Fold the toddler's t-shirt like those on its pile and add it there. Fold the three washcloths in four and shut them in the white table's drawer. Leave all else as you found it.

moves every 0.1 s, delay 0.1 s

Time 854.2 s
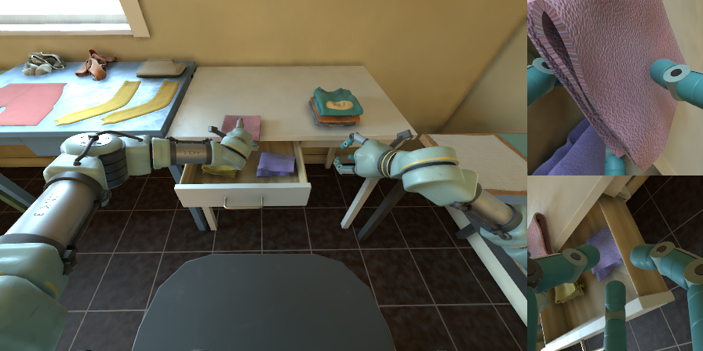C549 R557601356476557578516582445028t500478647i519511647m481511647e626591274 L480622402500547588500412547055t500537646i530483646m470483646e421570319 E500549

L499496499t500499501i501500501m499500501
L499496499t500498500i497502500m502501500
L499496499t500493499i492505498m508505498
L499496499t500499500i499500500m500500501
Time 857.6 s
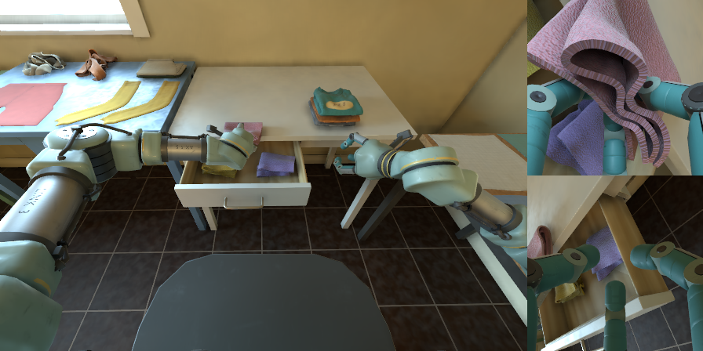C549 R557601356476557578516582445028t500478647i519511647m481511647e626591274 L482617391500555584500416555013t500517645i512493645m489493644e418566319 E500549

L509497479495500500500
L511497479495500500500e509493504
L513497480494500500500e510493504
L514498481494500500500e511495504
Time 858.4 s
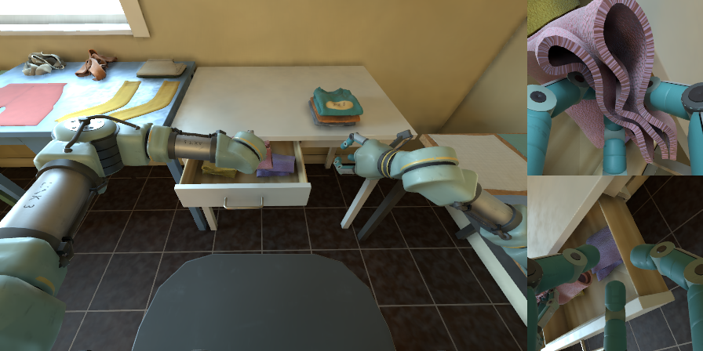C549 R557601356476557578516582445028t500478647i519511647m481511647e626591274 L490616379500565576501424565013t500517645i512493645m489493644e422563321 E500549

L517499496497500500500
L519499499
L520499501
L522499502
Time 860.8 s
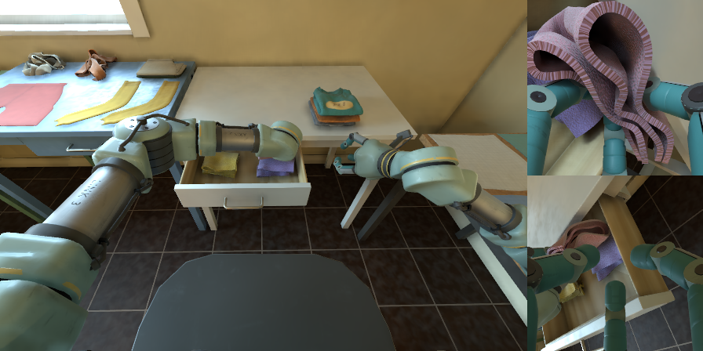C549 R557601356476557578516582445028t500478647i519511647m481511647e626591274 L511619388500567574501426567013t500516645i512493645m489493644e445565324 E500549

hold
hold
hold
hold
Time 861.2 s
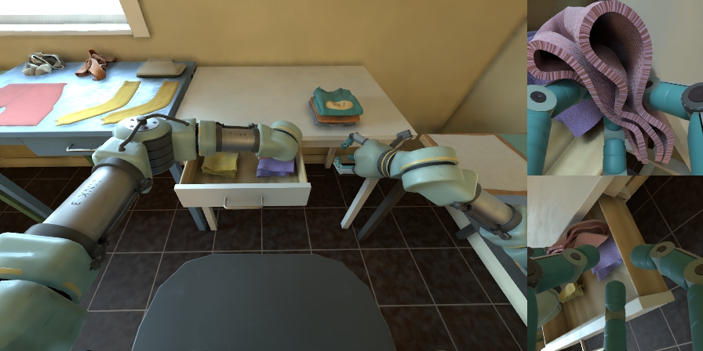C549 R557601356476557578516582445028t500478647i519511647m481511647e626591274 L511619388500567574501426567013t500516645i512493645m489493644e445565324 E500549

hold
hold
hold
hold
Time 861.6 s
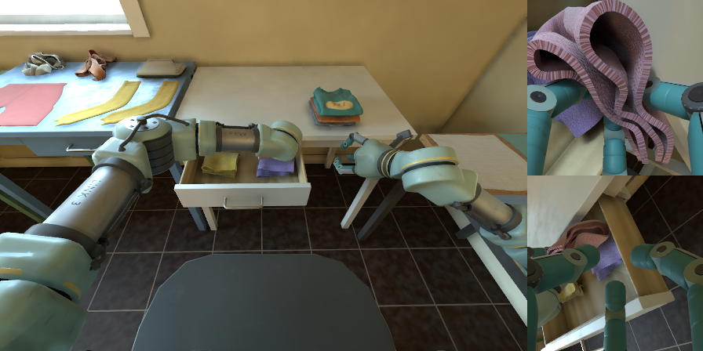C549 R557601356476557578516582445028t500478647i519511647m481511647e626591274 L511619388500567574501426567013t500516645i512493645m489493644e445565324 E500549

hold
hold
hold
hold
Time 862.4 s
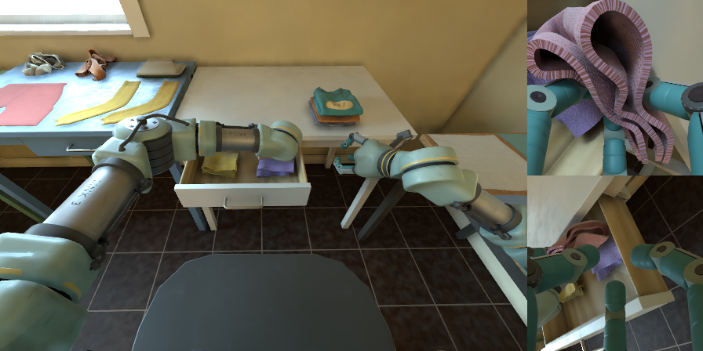C549 R557601356476557578516582445028t500478647i519511647m481511647e626591274 L511619388500567574501426567013t500516645i512493645m489493644e445565324 E500549

hold
hold
hold
hold
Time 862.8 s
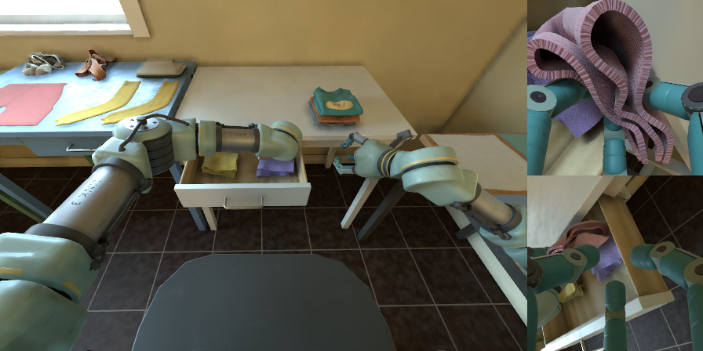C549 R557601356476557578516582445028t500478647i519511647m481511647e626591274 L511619388500567574501426567013t500516645i512493645m489493644e445565324 E500549

L499499499502500500500
L499500499503500500500
L499502499505500500500
L499503499506499500500
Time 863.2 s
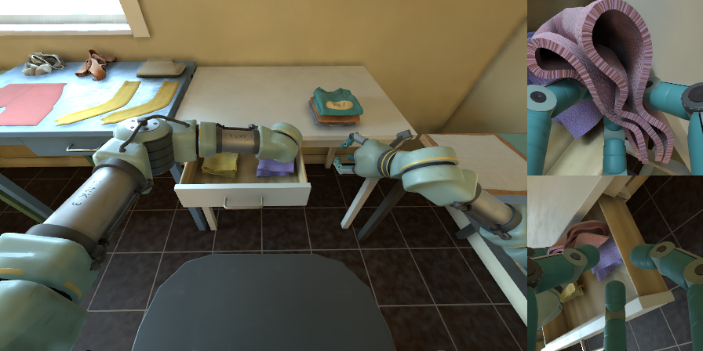C549 R557601356476557578516582445028t500478647i519511647m481511647e626591274 L511619388500566575501425566013t500516645i512493645m489493644e445565324 E500549

L499504499508499500500
L499505499509500500500
L498506500509500500500t500487494
L498506500510500499500
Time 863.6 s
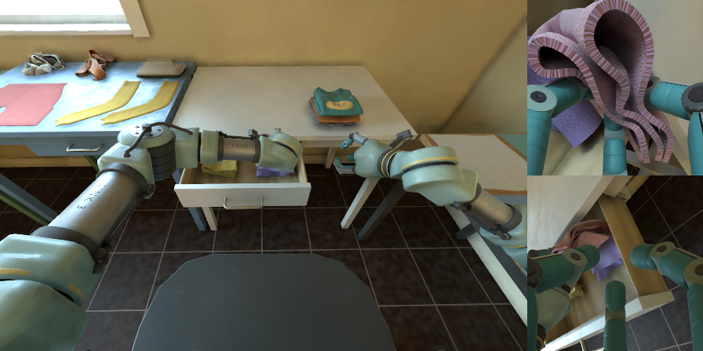C549 R557601356476557578516582445028t500478647i519511647m481511647e626591274 L511621388500558581500419558013t500517645i512493645m489493644e445568323 E500549

L499506500510500499500
L499507500510500500500m515509491
L499506502509500500500i484509490
L499507503508500500500
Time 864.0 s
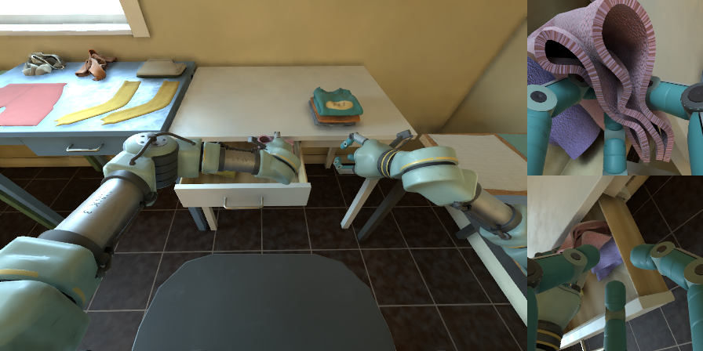C549 R557601356476557578516582445028t500478647i519511647m481511647e626591274 L511623389500549587500413549013t500517646i512493645m489494644e445573322 E500549

L499506505507500500500t500486493
L499507505507500500500
L499506506507500500500
L500504507506500500500
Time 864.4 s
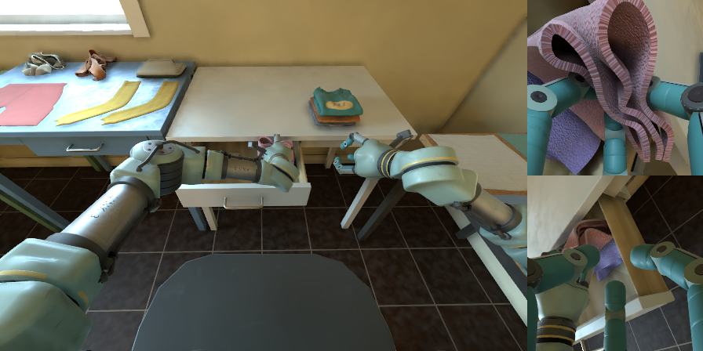C549 R557601356476557578516582445028t500478647i519511647m481511647e626591274 L510626391500541591500409541012t500517646i511493645m489494644e446577321 E500549

L500503508504500500500
L499502508
L499501507502500500500
L498500507
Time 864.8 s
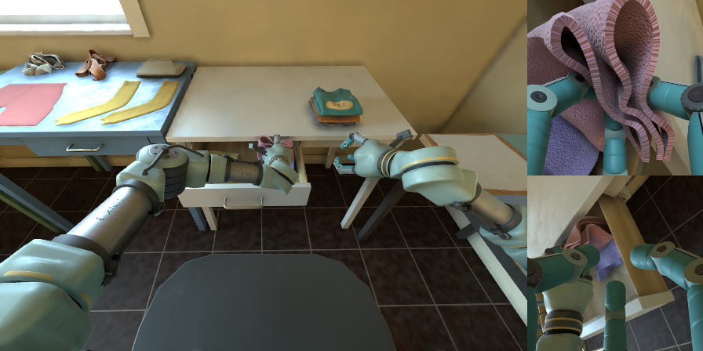C549 R552601358476557578517582445028t500478647i519511647m481511647e621591275 L506628396499537593500407537012t500517646i511493645m489494644e444579321 E500549

L499500505
L499499504
hold
hold
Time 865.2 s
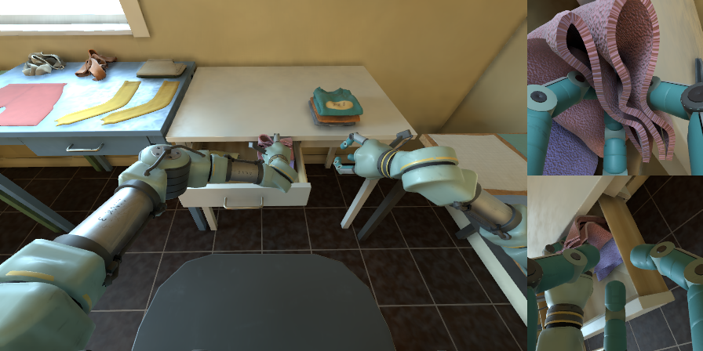C549 R557601356476557578516582445028t500478647i519511647m481511647e626591274 L511628397500536593500407536012t500517646i511493645m490494644e449579320 E500549

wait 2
L499497499
L499496499499500500500
L499494499497500500500
L499493498496500499500
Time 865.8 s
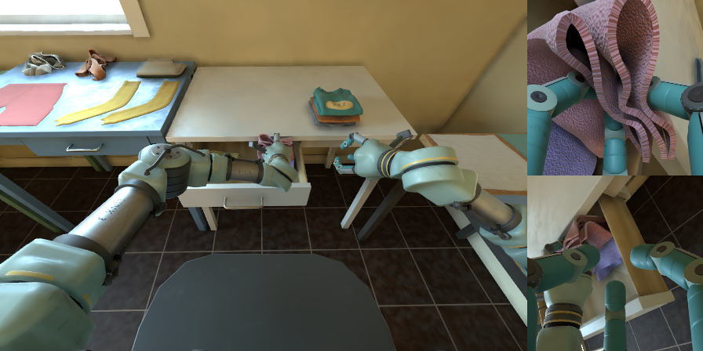C549 R557601356476557578516582445028t500478647i519511647m481511647e626591274 L511627397500537593500407537012t500517646i511493645m490494644e449579320 E500549

L499491498495500499500
L499490498495500500500
L498489499494500500500
L498489499494500500500
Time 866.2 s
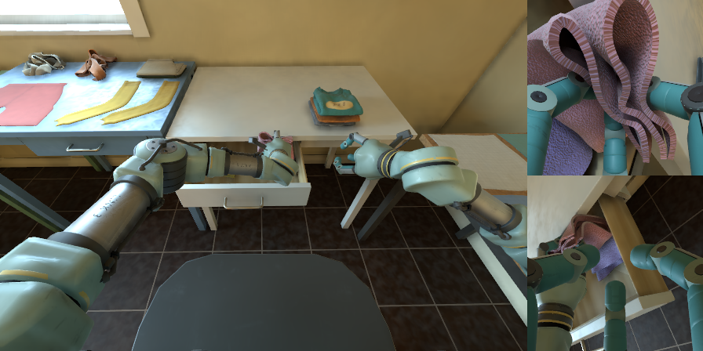C549 R557601356476557578516582445028t500478647i519511647m481511647e626591274 L511625396500542591500409542012t500517646i511493645m490494644e448576321 E500549

L499490499494500500500
L499491499495500500500
L499493498496500500500
L499495498
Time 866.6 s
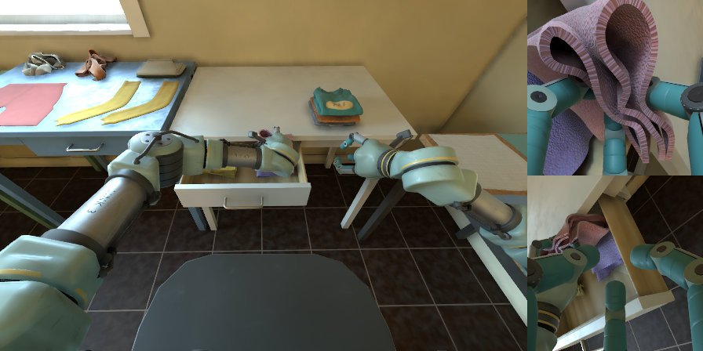C549 R557601356476557578516582445028t500478647i519511647m481511647e626591274 L510623396500548587500413548012t500517646i511493645m490494644e447572322 E500549

L499496499
hold
hold
hold
L499499499
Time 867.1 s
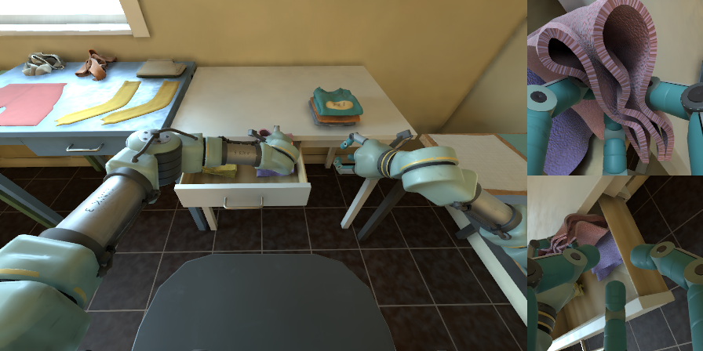C549 R557601356476557578516582445028t500478647i519511647m481511647e626591274 L510622396500550587500413550012t500517646i511493645m490494644e447571323 E500549

L499501498499500500500
L499503498
L499505498
L499507499
L499509499
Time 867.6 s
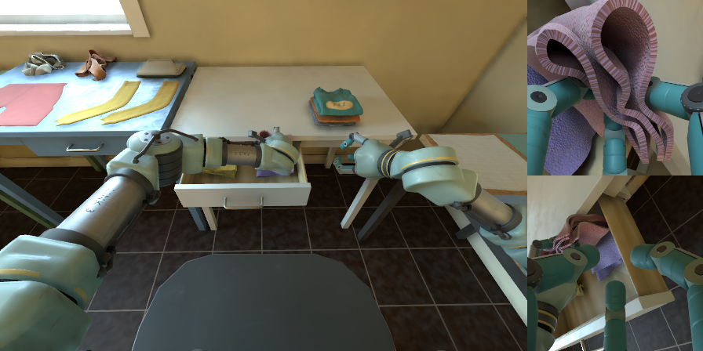C549 R557601356476557578516582445028t500478647i519511647m481511647e626591274 L510624396500551586500414551012t500517646i511493645m490494644e447572322 E500549

L499509498499500500500e504503499
L499509498e504502499
L499507497497500500500
L499506496496500500500
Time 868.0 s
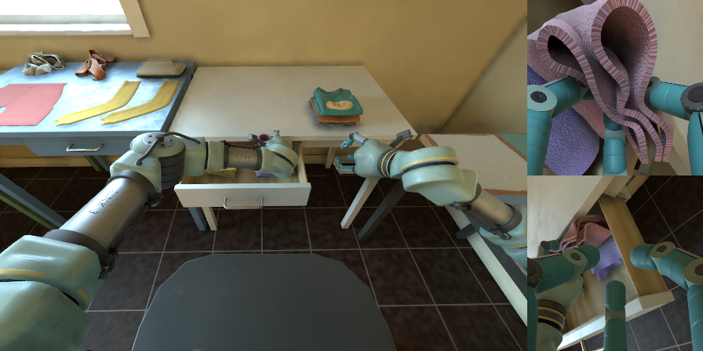C549 R557601356476557578516582445028t500478647i519511647m481511647e626591274 L510627396500551586500414551012t500517646i511493645m490494644e448573322 E500549

L499505494494500500500
L499504492494500500500
L499504490494500500500
L499504489494500500500
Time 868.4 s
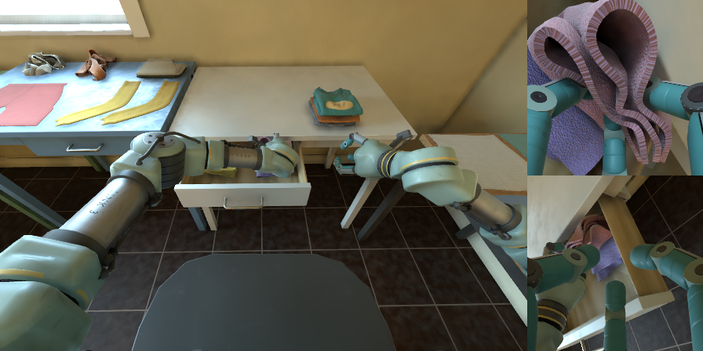C549 R552601358476557578517582445028t500478647i519511647m481511647e621591275 L505630395499557582500418557012t500516645i511493645m490493644e444573323 E500549

L499504489494500500500
L499504490493500500500
L499504490493500500500t500487494
L500504490493500499500
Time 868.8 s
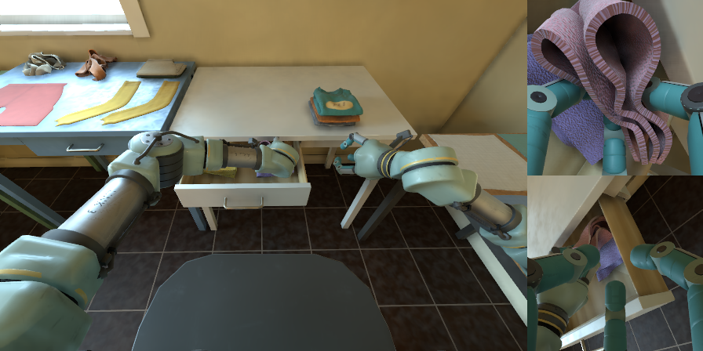C549 R557601356476557578516582445028t500478647i519511647m481511647e626591274 L510632391500563578500422563012t500516645i511493645m490493644e447572322 E500549

L500504490493500499500
L499504491493500500500
L499504491493500500500
L499504491493500500500
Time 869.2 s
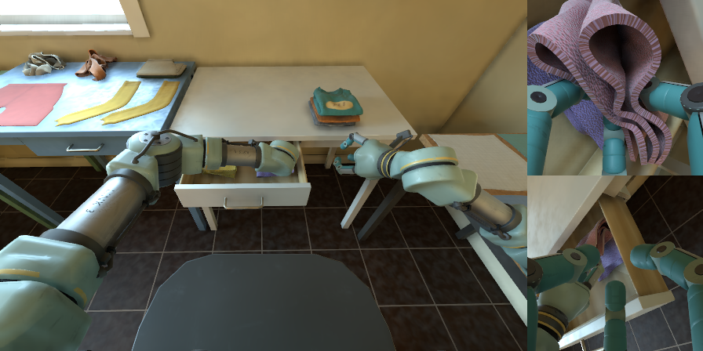C549 R557601356476557578516582445028t500478647i519511647m481511647e626591274 L510634387500569572500428569012t500516645i511493645m490493645e447572322 E500549

L499505491493500500500
L499505492493500500500
L499505492493500500500
L500505492493500500500
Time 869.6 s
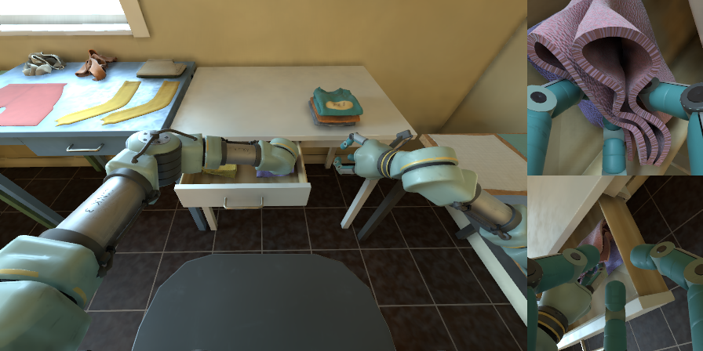C549 R557601356476557578516582445028t500478647i519511647m481511647e626591274 L510636385500575566500434575012t500516645i511492645m490493645e447572322 E500549

L500506492493500500500
L499506493494500500500
L499507493494500500500
L499506493494500500500
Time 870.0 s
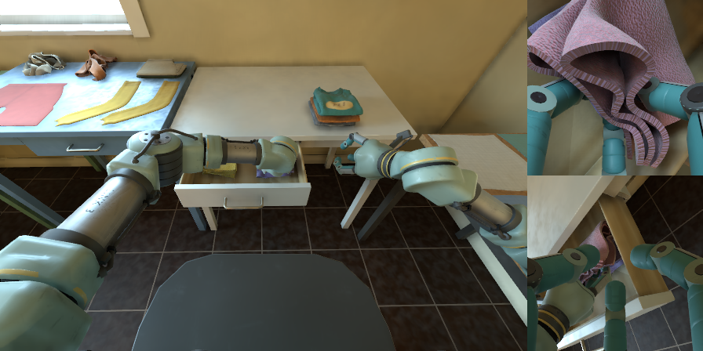C549 R552601358476557578517582445028t500478647i519511647m481511647e621591275 L506639383500580560500440580012t500515645i511492645m490492645e443572323 E500549

L499506493494500500500
L499505493494500500500
L499504495
L499502496497500500500
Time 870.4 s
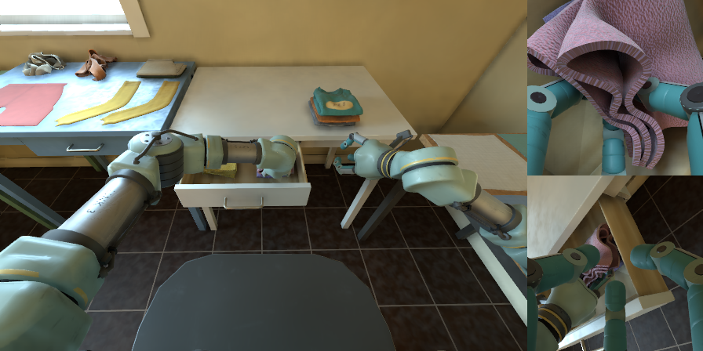C549 R557601356476557578516582445028t500478647i519511647m481511647e626591274 L510642380500584555500445584012t500515645i511492645m490492645e448572322 E500549

L499501497498500500500
hold
hold
hold
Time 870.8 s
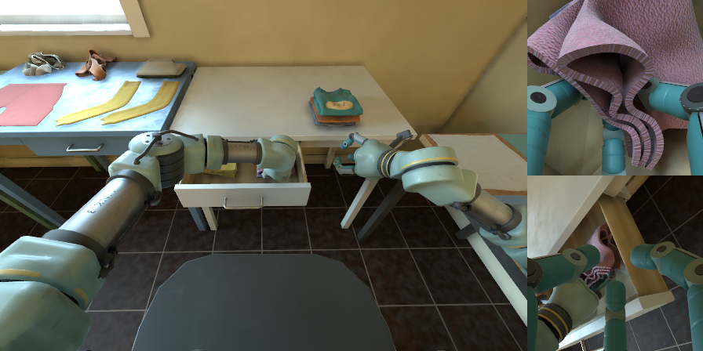C549 R557601356476557578516582445028t500478647i519511647m481511647e626591274 L510642379500585553500447585012t500515645i511492645m490492645e448572322 E500549

hold
L499499499499500500500
L499499498498500500500
L499499497497500500500
L499499497496500500500
L499499496495500499500
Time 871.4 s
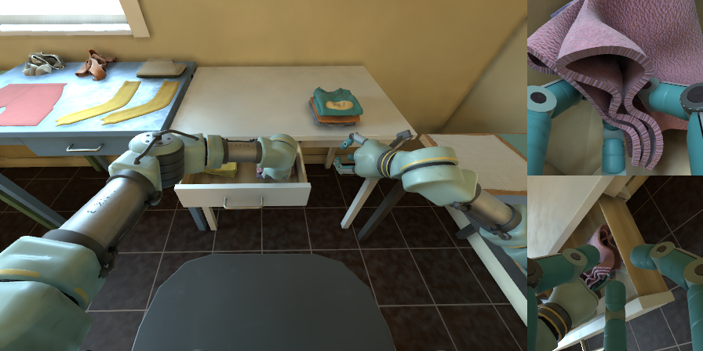C549 R557601356476557578516582445028t500478647i519511647m481511647e626591274 L510643379500586551500449586012t500515645i511492645m490492645e448572322 E500549

L499499496495500499500
L499500495494500500500
L499500495494500500500
L500500495493500500500
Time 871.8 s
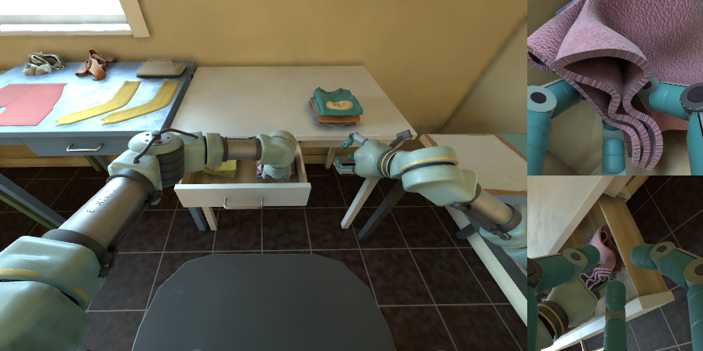C549 R557601356476557578516582445028t500478647i519511647m481511647e626591274 L510643378500589546500454589012t500515645i511492646m490492645e448572322 E500549

L499500495494500500500
L499500495494500500500
L499500495494500500500
L500500495494500500500
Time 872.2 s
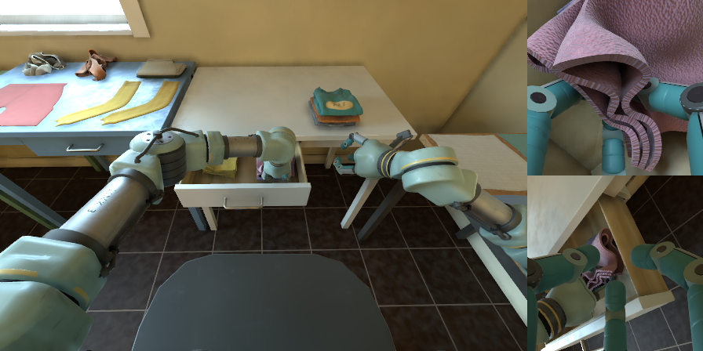C549 R552601358476557578517582445028t500478647i519511647m481511647e621591275 L505644377500592539499461592012t500515644i511492646m490492645e444572323 E500549

L500500495494500500500
hold
L499500497497500500500
hold
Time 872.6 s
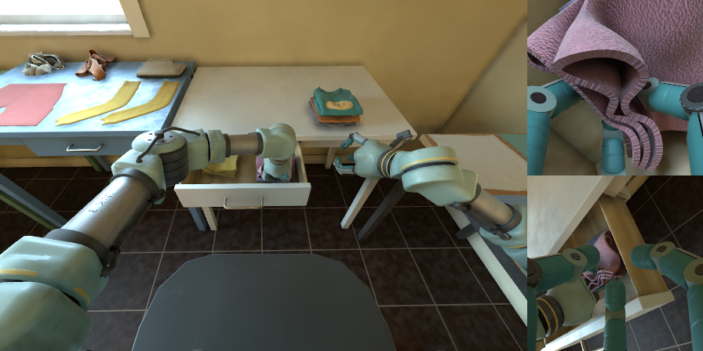C549 R552601358476557578517582445028t500478647i519511647m481511647e621591275 L506644376500594534500466594012t500515644i511492646m490492645e446572323 E500549

hold
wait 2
L499498499t500497498i493506494m506506495
Lt500512501i509497499m490497500
Lt500522502i520490501m479490501
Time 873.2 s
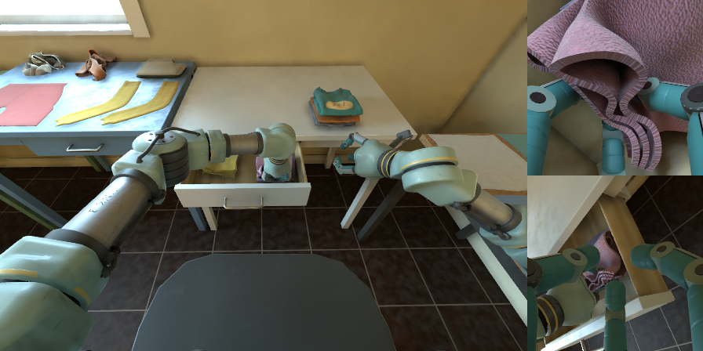C549 R552601358476557578517582445028t500478647i519511647m481511647e621591275 L506644376500594533500467594014t500516644i512491645m489491645e446572323 E500549

L499498499t500522502i522489501m477489501
Lt500518501i518491501m482491501
Lt500512500i507496500m493496500
Li501499500
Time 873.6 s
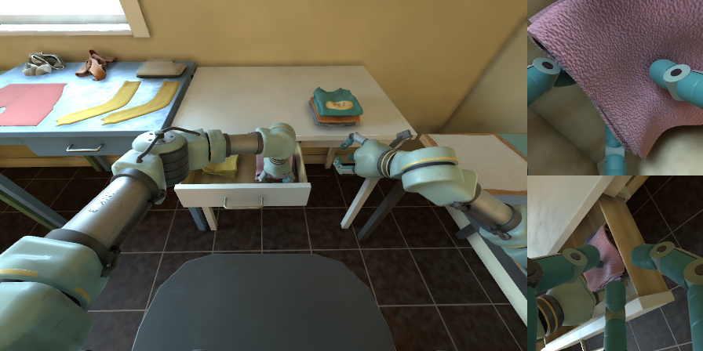C549 R552601358476557578517582445028t500478647i519511647m481511647e621591275 L506644376500595533500467595062t500540646i533481646m467481646e446572323 E500549

L499498499t500503500i498501500m502501500
Lt500491499i491506498m509506498
Lt500483497i484510495m517510495
Lt500482497i482511494m518511494
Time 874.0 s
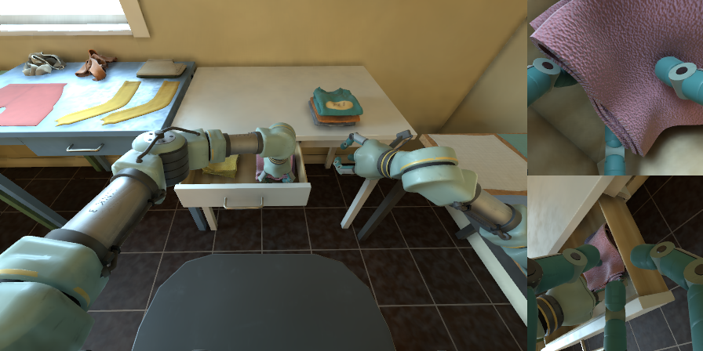C549 R552601358476557578517582445028t500478647i519511647m481511647e621591275 L506644376500595533500467595055t500539646i529483645m471483645e446572323 E500549

Lt500487497i487507496
L499498498t500494500i495502500m505503500
L499497498t500498501i501499502m499499502
L499496498t500501502i503498503m497498503
